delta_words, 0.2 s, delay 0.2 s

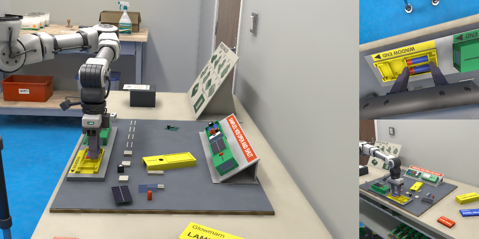R -225 478 1039, 0 100 0, -5 0 100, 49. Base. Camera 1346, 2 33 94, 100 -5 0

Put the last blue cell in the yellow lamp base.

R down 2 open 15
